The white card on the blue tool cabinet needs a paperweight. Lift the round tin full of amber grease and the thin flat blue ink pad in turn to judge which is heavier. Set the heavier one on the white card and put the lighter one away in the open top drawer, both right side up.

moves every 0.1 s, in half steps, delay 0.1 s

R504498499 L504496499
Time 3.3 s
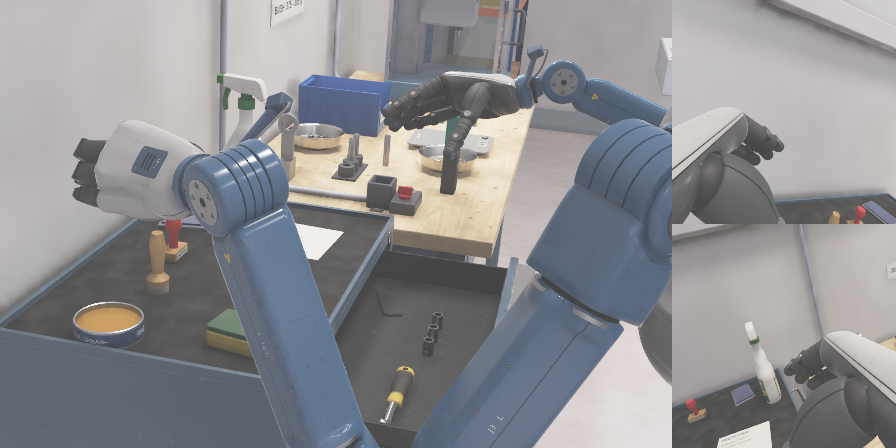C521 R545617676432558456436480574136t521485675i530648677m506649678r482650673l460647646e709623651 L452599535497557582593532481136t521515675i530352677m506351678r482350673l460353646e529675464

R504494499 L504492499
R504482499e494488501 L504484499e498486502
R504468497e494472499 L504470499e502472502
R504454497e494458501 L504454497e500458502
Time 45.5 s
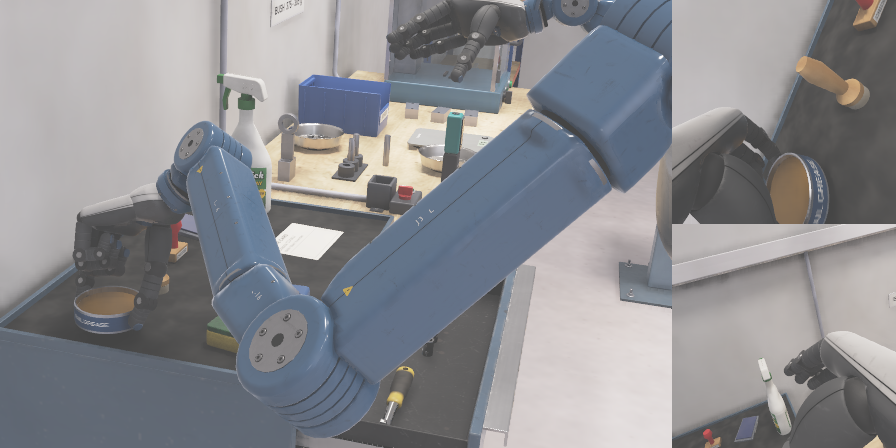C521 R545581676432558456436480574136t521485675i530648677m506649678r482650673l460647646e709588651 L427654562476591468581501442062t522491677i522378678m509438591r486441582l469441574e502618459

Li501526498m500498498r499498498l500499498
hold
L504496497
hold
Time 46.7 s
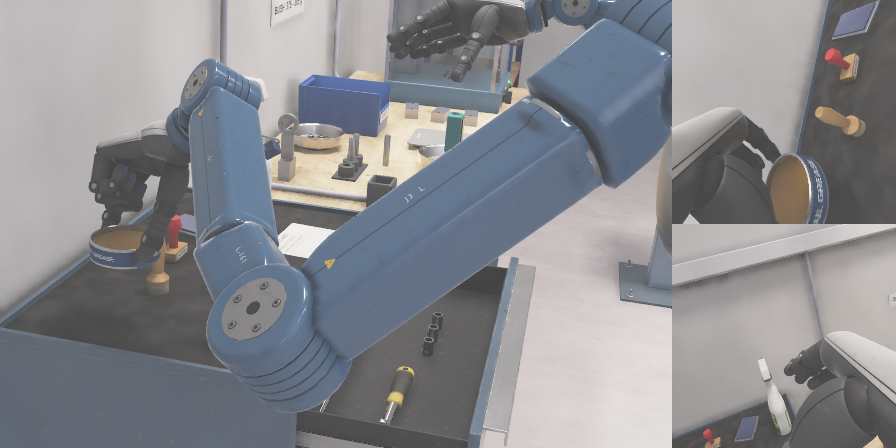C521 R545581676432558456436480574136t521485675i530648677m506649678r482650673l460647646e709588651 L433632569466591477558501418063t522491677i521378678m509436589r485440580l469440572e496609455

L558462571502540500500
L565472580502540500500
L568482585502540498500
L571492591502540498500
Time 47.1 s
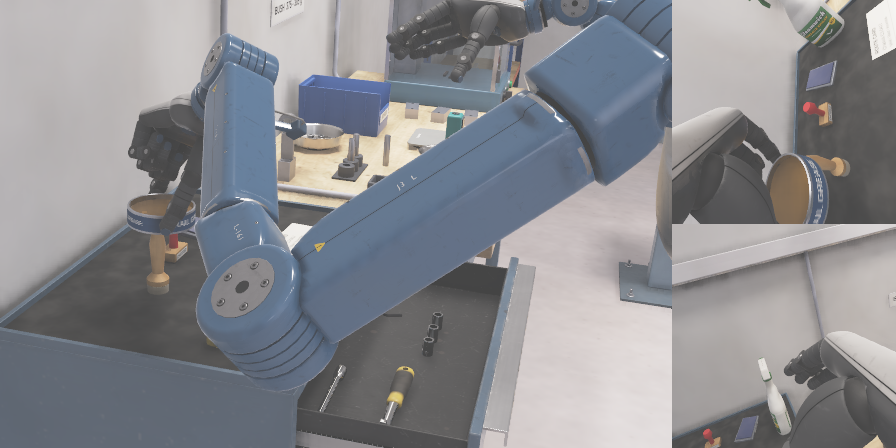C521 R545582676432558456436480574136t521485675i530648677m506649678r482650673l460647646e709588651 L444626585461591487532500405063t522491677i521378678m509436589r485440580l469440572e492606460

L572502593502540500500
L574508592504538499500
L571514591504538497500
L571518591504538497500
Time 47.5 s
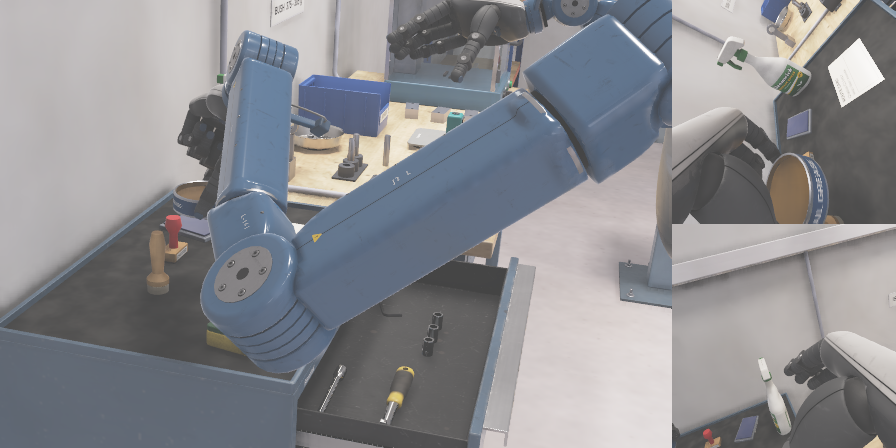C521 R545582677432558456436480574136t521485675i530648677m506649678r482650673l460647646e709588651 L458627605459591498505500400063t522491677i521378678m509436589r485440580l469440572e492608472

L571522591504536499500
L571528589504536499500
L569532589502538500500
L567536587502538500500
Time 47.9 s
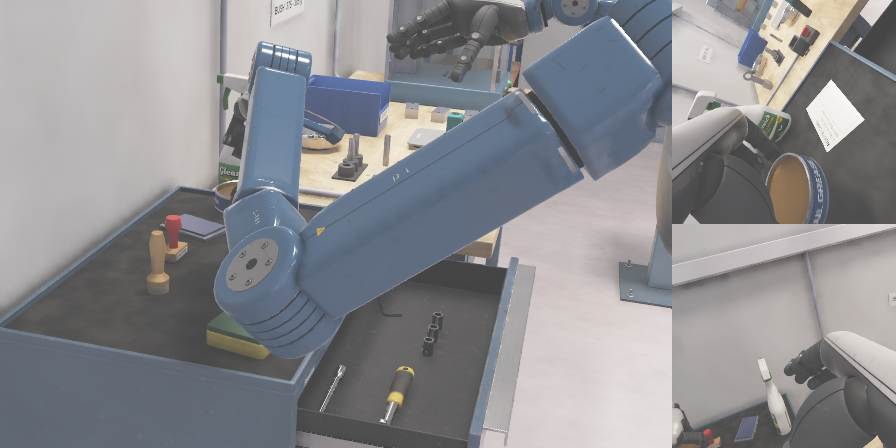C521 R545582677432558456436480574136t521485675i530648677m506649678r482650673l460647646e709588651 L474634626460591510475499403063t522491677i521378678m509436589r485440580l469440572e494612489

L566540585504540499500
L563542580504540497500
L558542575504540497500
L551544566504540497500
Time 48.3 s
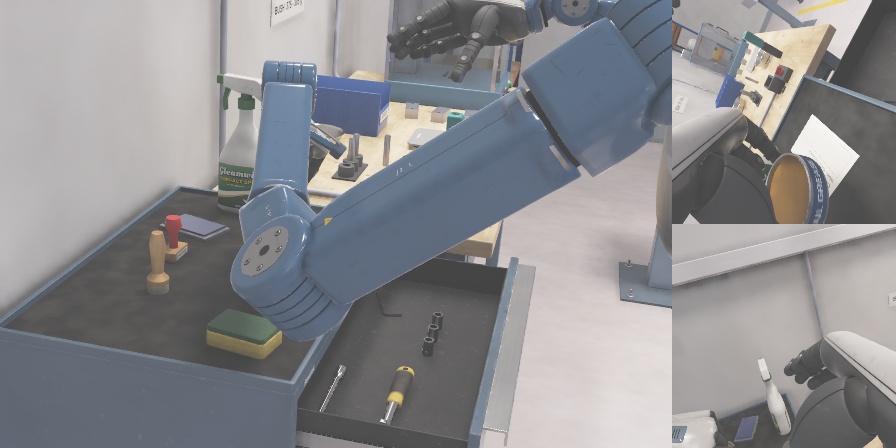C521 R545582677432558456436480574136t521485675i530648677m506649678r482650673l460647646e709588651 L485642642464592519452499412063t522491677i521378678m509436589r485440580l469440572e497613498

L545544557504536499500
L537544548504526499500
L531544537502516500500
L523546526502508500500
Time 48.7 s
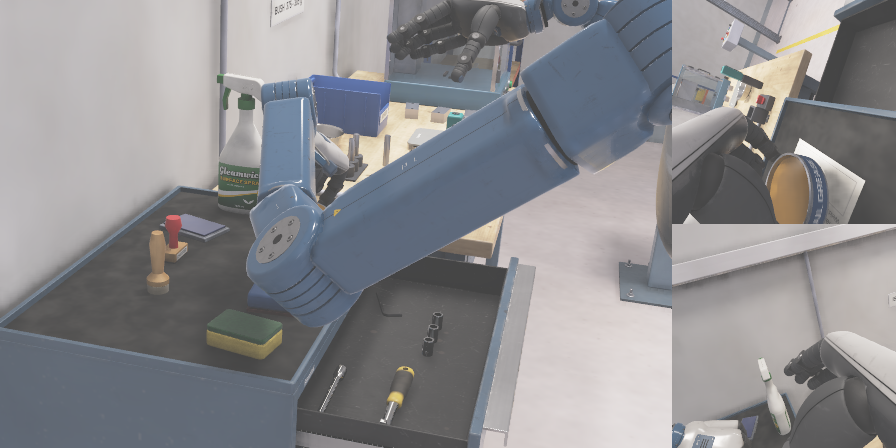C521 R545582677432558456436480574136t521485675i530648677m506649678r482650673l460647646e709588651 L493652654470591527434500425063t522491677i521378678m509436589r485440580l469440572e500614509

L517542515
L507536505
L502522500
hold
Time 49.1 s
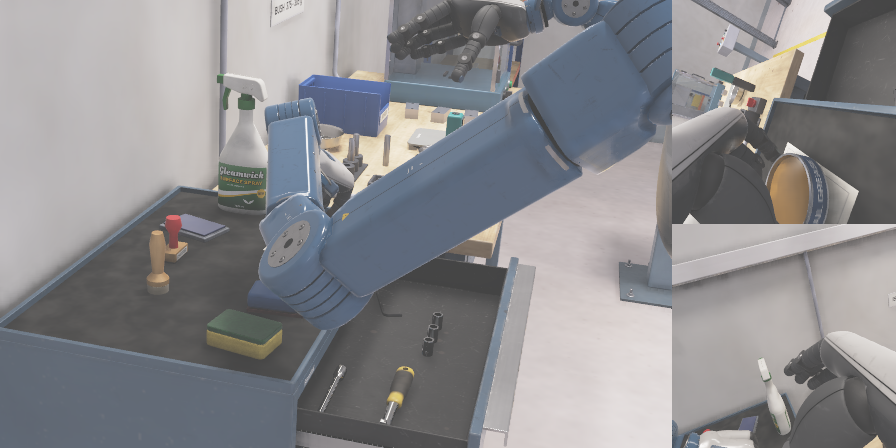C521 R545581677432558456436480574136t521485675i530648677m506649678r482650673l460647646e709588651 L496661657471591528432501427063t522491677i521378678m509436589r485440580l469440572e504616512

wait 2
Lt501479499i502520499
L502498498t500493500i500507500
Lt500501500i500499500
hold
Li500499500
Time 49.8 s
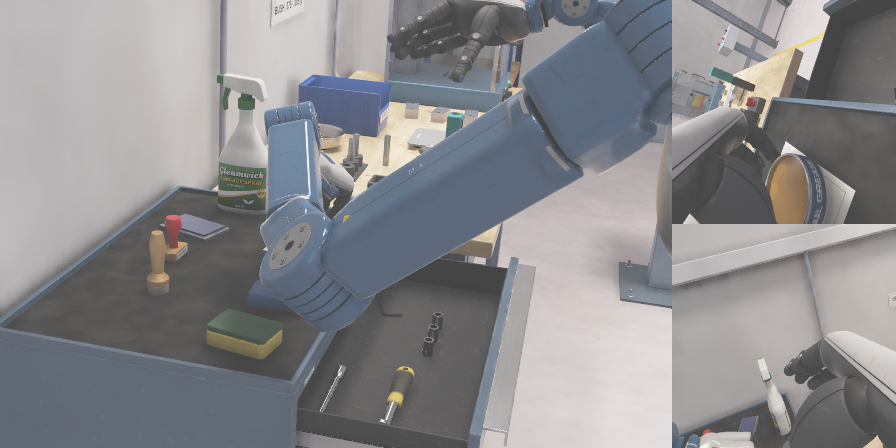C521 R545582677432558456436480574136t521485675i530648677m506649678r482650673l460647646e709588651 L496662657471591528432501426065t521493676i521376678m509436589r485440580l469440572e504617512

Lt500501500
Lt500503500i500498500
Lt500505500i500494500m500501505r500501502l501502503
Lm500501508r500501505l500502504
Lt500501500i500497500m500501508r501504507l501503508
Lm500500509r500502509l501501504
L502492498t500501500i500499500m500501508
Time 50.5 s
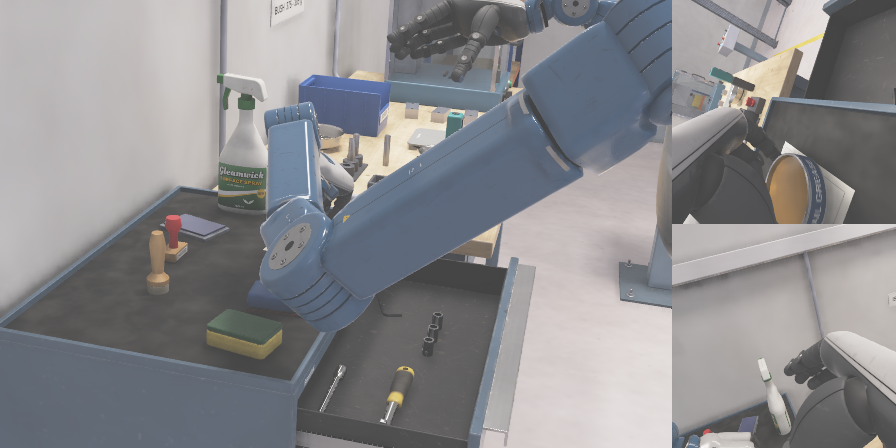C521 R545582677432558456436480574136t521485675i530648677m506649678r482650673l460647646e709588651 L496662657471591528432501426073t521498676i521370678m509437597r486442585l469443577e504617512

L502470498t501505500i501496500r500499505l500500502
L499448496500498500500t501501500i501499500m500500503r500500503
L488436490499490496500t500503500i500497500r500500503l500500502
L478442480501482494500t500505500i500494500m500500501l501500502
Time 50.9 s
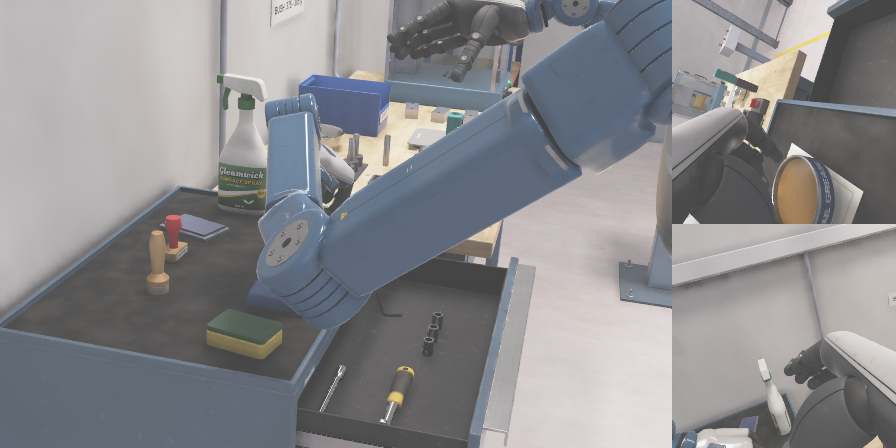C521 R545582677432558456436480574136t521485675i530648677m506649678r482650673l460647646e709588651 L495656657470591528433501426076t521500676i521367678m509438605r486443592l469443581e503615512

L467456476501472492500t500509500i500491500l501500502
L467472476500466490500t500506500i500494500
L464480480500464490500l500501502e509510494
L460484481502462489500
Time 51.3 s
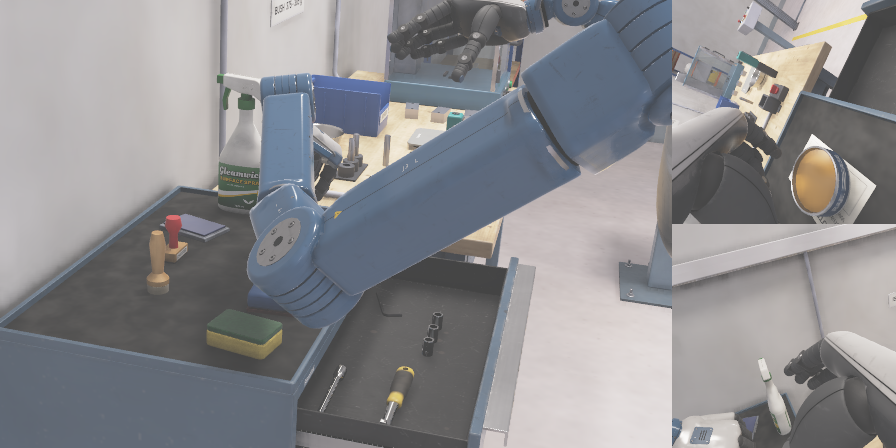C521 R545581677432558456436480574136t521485675i530648677m506649678r482650673l460647646e709588651 L489647652471593523447505415088t521508676i521359678m509438606r486443594l470443583e500614508

L456486484502462491500
L454486484501464492500l501500501
L451488489501464492500
L450490491501462492500
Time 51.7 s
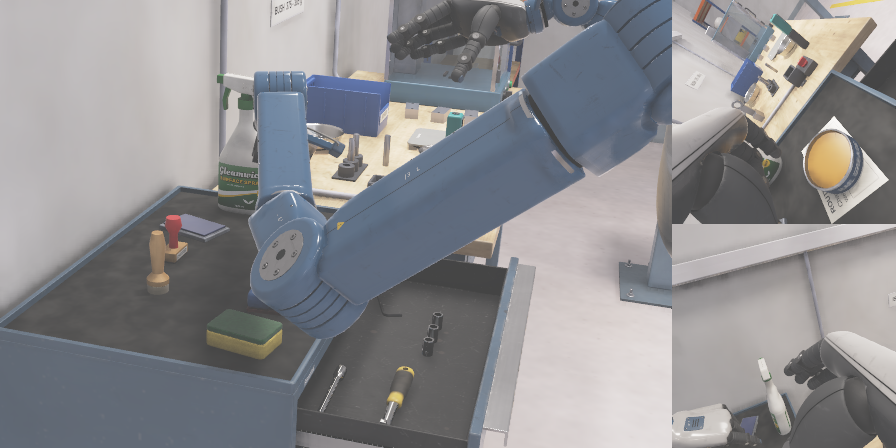C521 R545582677432558456436480574136t521485675i530648677m506649678r482650673l460647646e709588651 L480645649473595516473509404088t521508676i521359678m509438606r486443594l469444584e502616506

L448494495501462492500
L449494501501464492500
L448494507501464492500
L449496511501462494500
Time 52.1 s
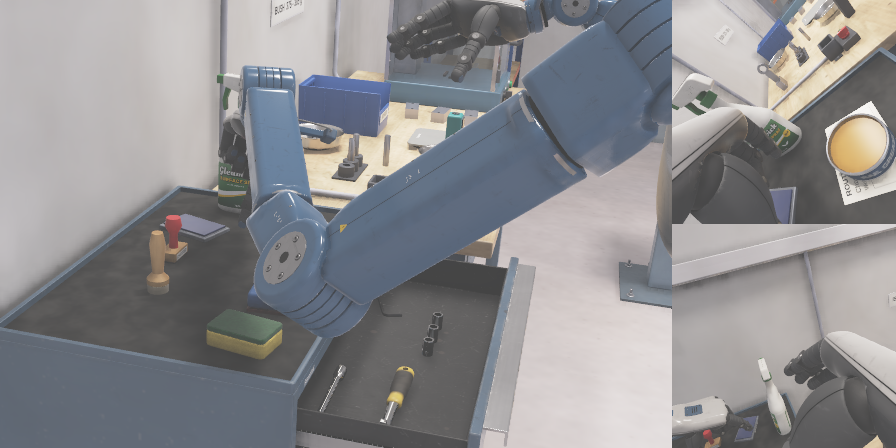C521 R545581677432558456436480574136t521485675i530648677m506649678r482650673l460647646e709588651 L469644647477597510500510401088t521508676i521359678m509438606r486443594l470444585e503617508

L450498515501462494500
L453498519501462494500
L453496523502464491500
L458500524501464492500
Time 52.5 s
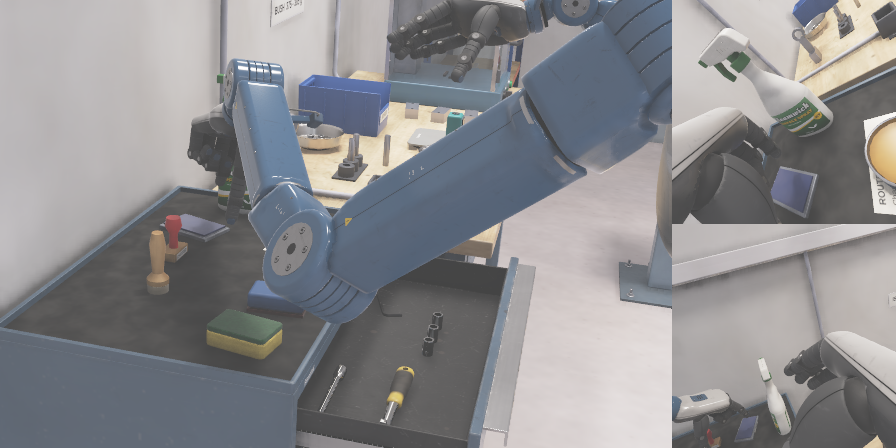C521 R545582677432558456436480574136t521485675i530648677m506649678r482650673l460647646e709588651 L458644650482598505528510404088t521508676i521359678m509438606r486443594l470444585e505616516

L460498528501462494500
L465500529501462494500
L469500530501464494500
L473500529501464494500
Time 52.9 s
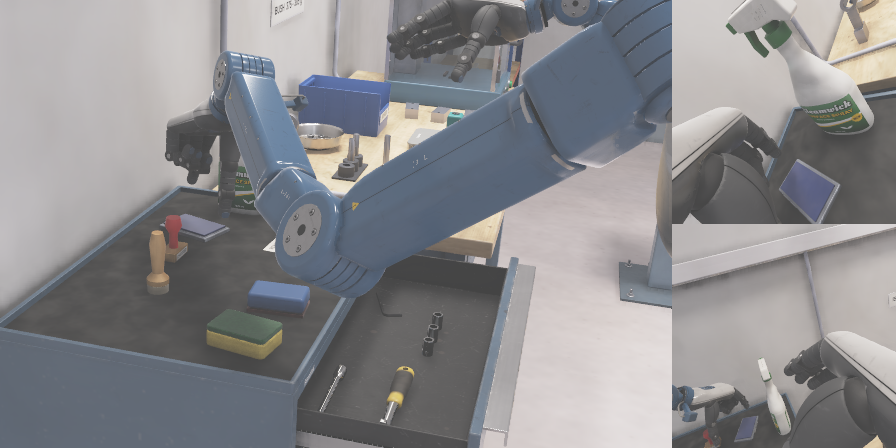C521 R545582677432558456436480574136t521485675i530648677m506649678r482650673l460647646e709588651 L450644656490599501553507416088t521508676i521359678m509438606r486443594l470444585e508613527

L478498526501464496500
L484498521501466496500
L488498514501470496500
L492498510501474496500
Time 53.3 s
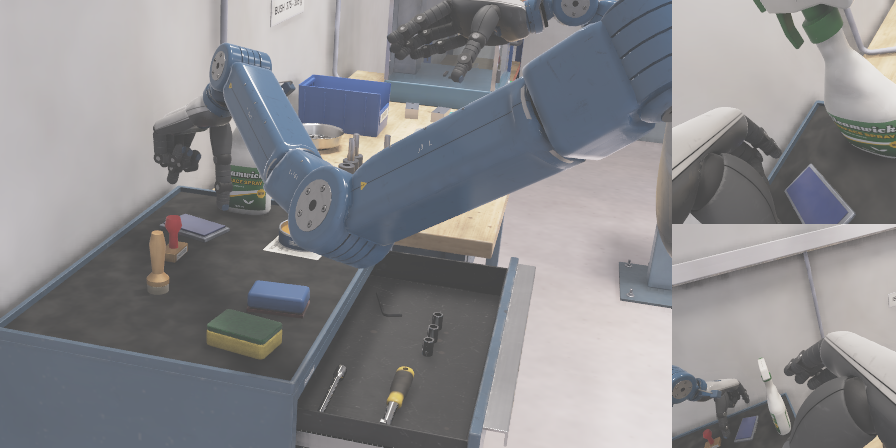C521 R545582677432558456436480574136t521485675i530648677m506649678r482650673l460647646e709588651 L444645662496600500573503432088t521508676i521359678m509438606r486443594l470444585e511608539

L497496507501478496500
L500498502500482498500
hold
hold
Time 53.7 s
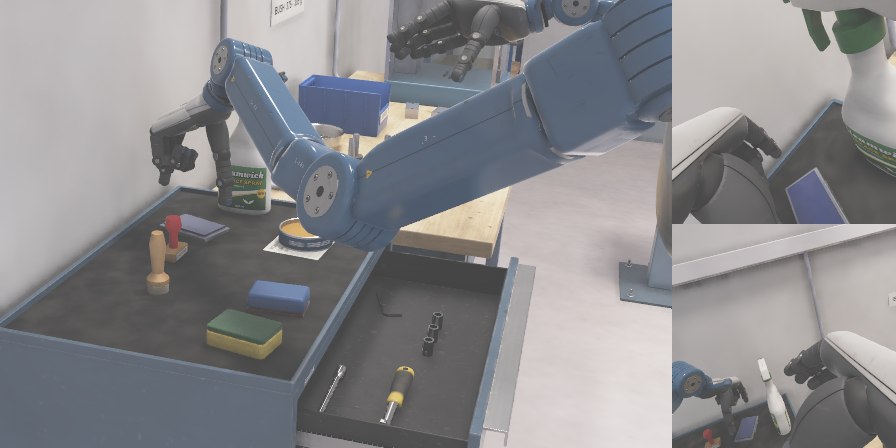C521 R545581677432558456436480574136t521485675i530648677m506649678r482650673l460647646e709588651 L443645663500600500584500446088t521508676i521359678m509438606r486443594l470444585e513605545

hold
L502496498500500500500
hold
L502508498
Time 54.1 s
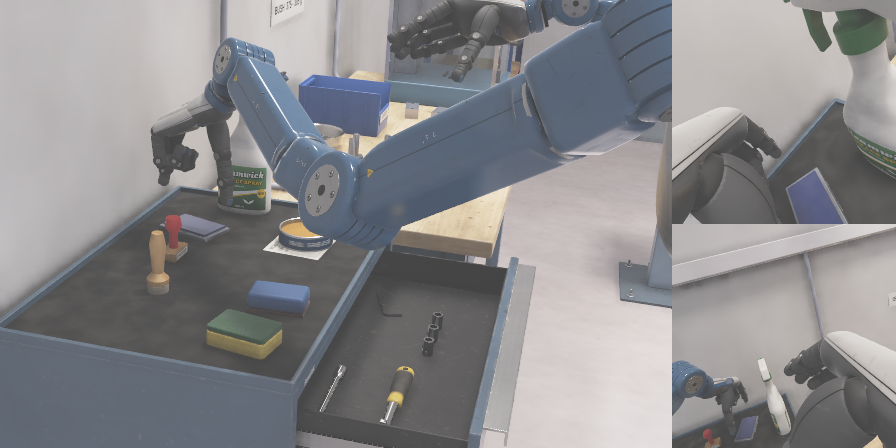C521 R545581677432558456436480574136t521485675i530648677m506649678r482650673l460647646e709588651 L443645663500600500584500446088t521508676i521359678m509438606r486443594l470444585e514605545

L502530498
L502548498
L501558496
L501556496
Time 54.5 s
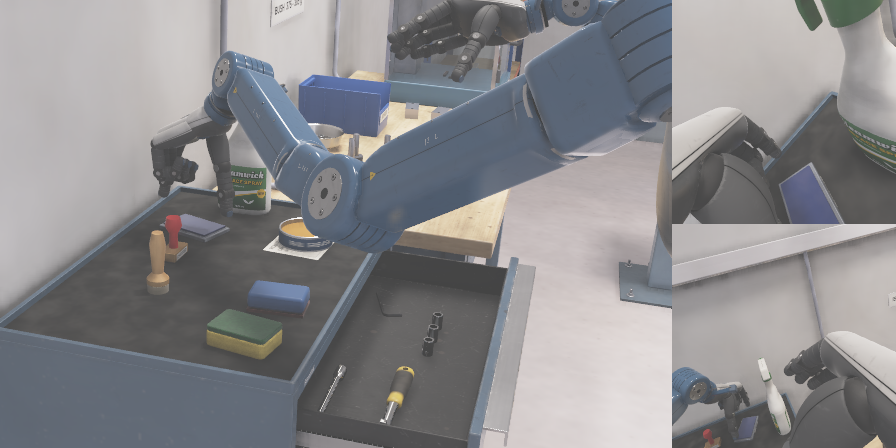C521 R545582677432558456436480574136t521485675i530648677m506649678r482650673l460647646e709588651 L443652663500600500584500446088t521508676i521359678m509438606r486443594l470444585e515606545

L501550496
L501540496
L501532496
L502518498
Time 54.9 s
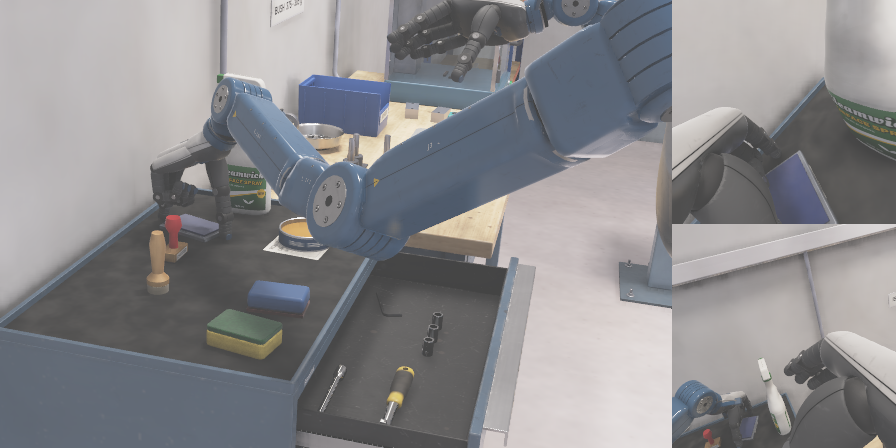C521 R545581677432558456436480574136t521485675i530648677m506649678r482650673l460647646e709588651 L443663663500600500584500446088t521508676i521359678m509438606r486443594l470444585e516608544

L504510497
hold
hold
hold
